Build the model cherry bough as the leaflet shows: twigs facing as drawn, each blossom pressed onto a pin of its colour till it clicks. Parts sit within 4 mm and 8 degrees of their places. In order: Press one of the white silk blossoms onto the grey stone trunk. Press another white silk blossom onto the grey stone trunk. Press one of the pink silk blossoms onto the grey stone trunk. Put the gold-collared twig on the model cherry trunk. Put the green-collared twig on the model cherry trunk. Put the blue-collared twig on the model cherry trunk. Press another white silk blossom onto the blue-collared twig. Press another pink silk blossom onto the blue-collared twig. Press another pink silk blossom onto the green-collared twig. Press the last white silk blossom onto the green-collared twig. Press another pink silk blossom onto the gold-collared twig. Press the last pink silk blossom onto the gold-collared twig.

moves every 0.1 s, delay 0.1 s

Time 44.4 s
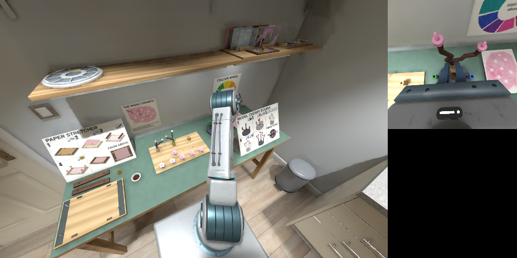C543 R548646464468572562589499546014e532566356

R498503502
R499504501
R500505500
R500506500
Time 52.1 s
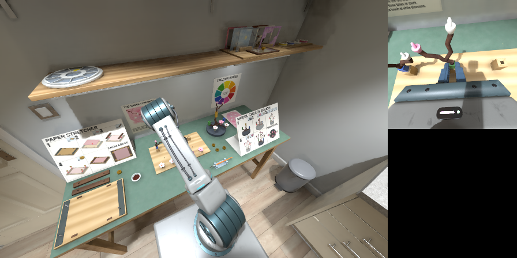C543 R463684410466567566589500546014e473563337

R501471500
R505467503
R511466506e525472491
R525471512
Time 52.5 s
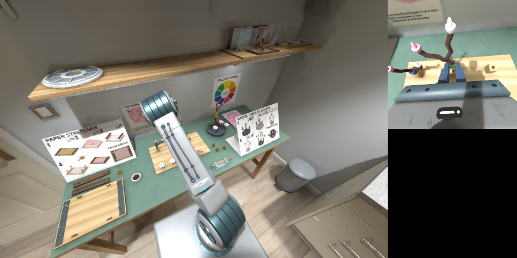C543 R464672411466567566589500546014e479553333

R536479518
R545485523
R549488526
R552489526
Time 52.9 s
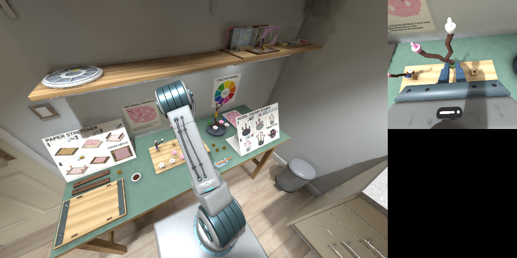C543 R478663419466567566589500546014e494548336

R552488526
R552488526500499501500
R551488526
R551489526
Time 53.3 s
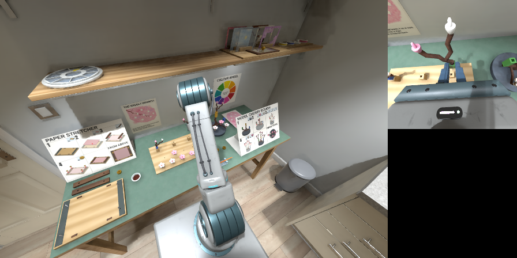C543 R499659430465567566589501546014e509548342

R551488526
R552488526
R551489525
R545492524
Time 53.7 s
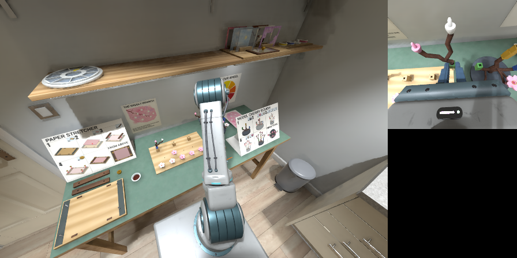C543 R520654441465567566589501547014e520551346

R536496521
R523502518
R512508514
R503509509
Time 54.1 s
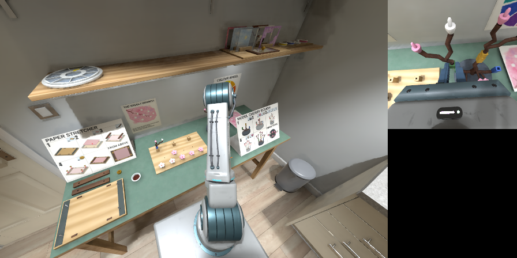C543 R532653449464567566588501547014e525557351

R500507505
R499504502
hold
hold
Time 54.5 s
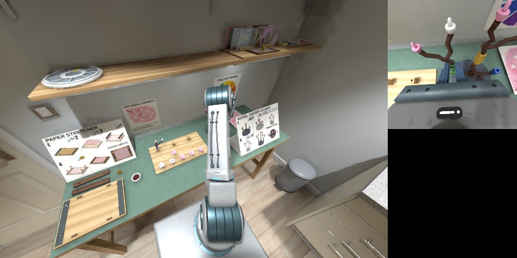C543 R533656451465566566589501546014e526559352

hold
R500500500
hold
R500501500
R500502499
R500503499
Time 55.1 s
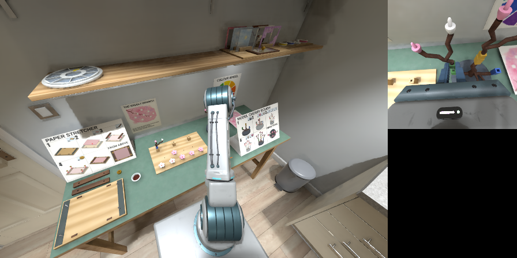C543 R533656451465566566589501546014e526560352

R500504499
R500504500
R500505500
R500506500
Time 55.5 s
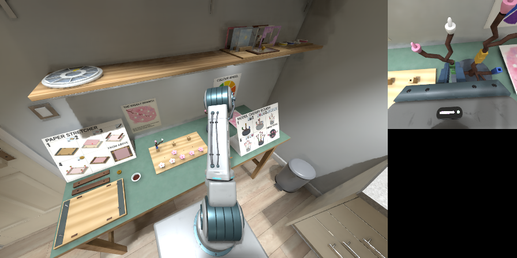C543 R533658451465566566589501546014e526560353

R500507500
R500506500
R500506500
R500506500
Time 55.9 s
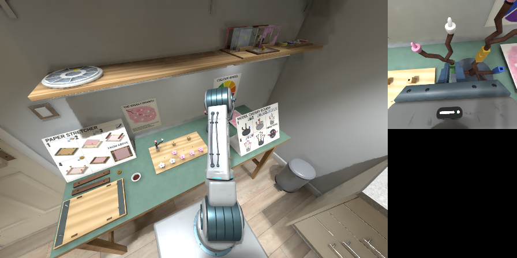C543 R533661451465566566589501546014e526562354

R500506500
R500506500
R500506500
R500506500
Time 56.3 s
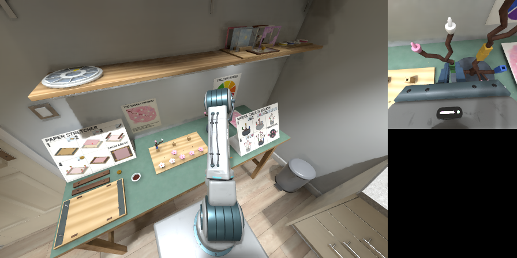C543 R533663451465566566589501546014e526564355

R500506500
R500506500e504503502
R500506500
R500504500
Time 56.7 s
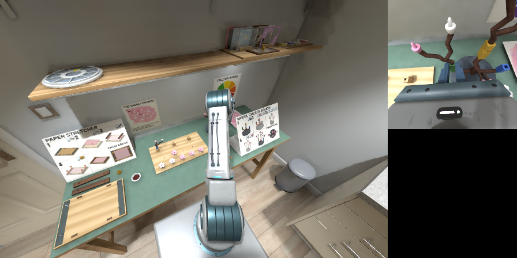C543 R533666451465567566589501546014e527565355

hold
R500502500
hold
hold
R500500500
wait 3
R500500500500500500516
hold
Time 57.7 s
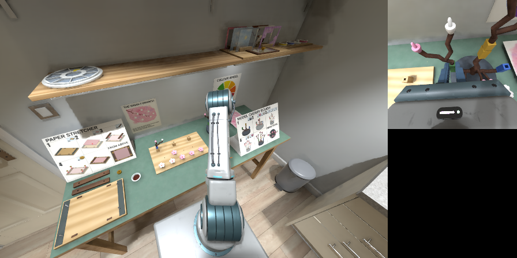C543 R533666451465566566589501546014e528565355

hold
hold
R501498498
R504494492
R506488485499500499500
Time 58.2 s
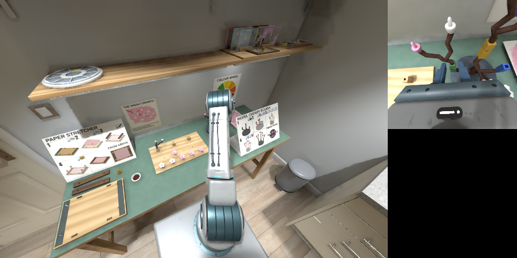C543 R533666450465566566589501546030e528564355

R504484478
R494484472498499499500
R479490467498500499500
R464496465497500499500
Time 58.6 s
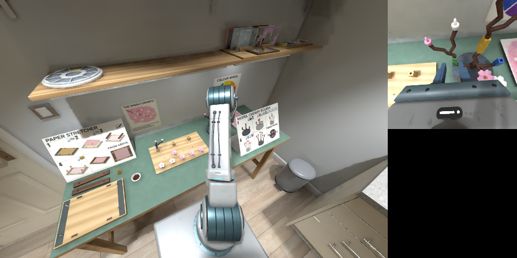C543 R533660441465568565588501547030e525554348

R453503466496500499500
R450506468496500498500
R449508468495500497500
R448508468495500497500
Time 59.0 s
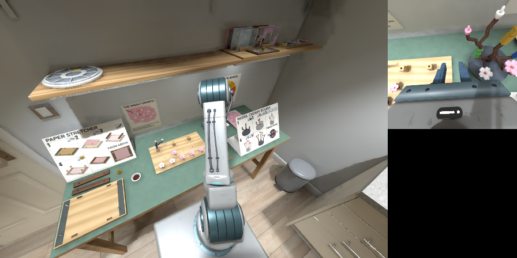C543 R515661427467572562589501546030e515547341

R448507469495500498500
R448508469495500498500
R449508470495500497500
R448508470495500497500
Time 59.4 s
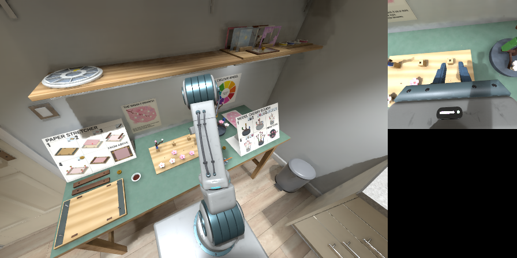C543 R494664414470577556589501546030e502544335

R448507470494501497500
R448508470494501497500
R447507471495500498500
R446508473495500498500
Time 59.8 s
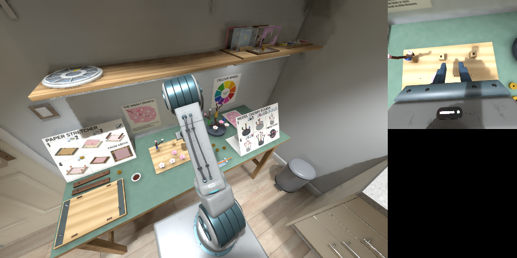C543 R473667402474582550589501545030e489542328

R446508474496500498500
R447507476496500498500
R449506480497500498500
R455506486497501498500
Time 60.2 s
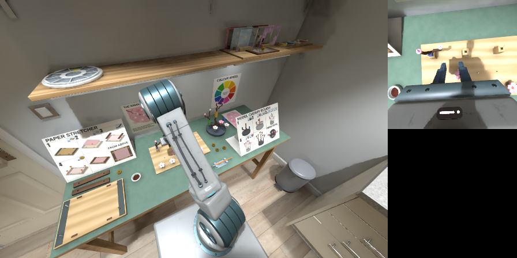C543 R452670391476586545589501545030e478544321

R463510494
R473513501498500499500
R483517507
R491516509
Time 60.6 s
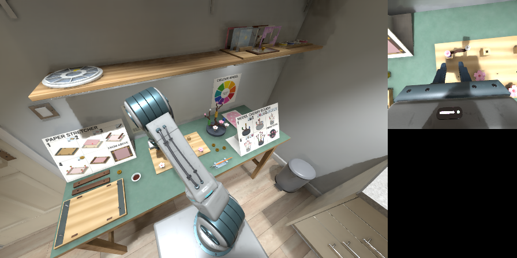C543 R438675389478588543590500544030e471550322

R495513506
R497507504
R500503502
R500501501
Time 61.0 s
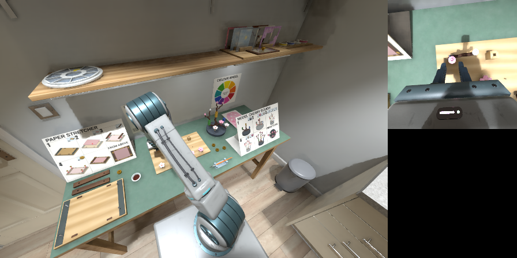C543 R436679392478588543589500545030e469553324

R501501500
hold
hold
R500500500
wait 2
Re497501497
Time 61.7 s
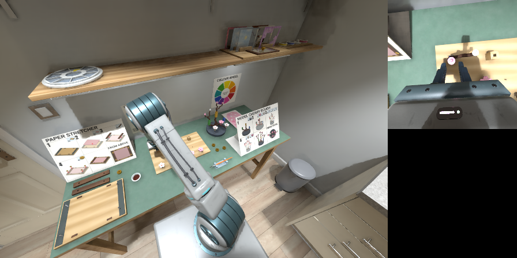C543 R436680392478588543589500545030e469554324

hold
Re492502494
Re490502492
Re488503490
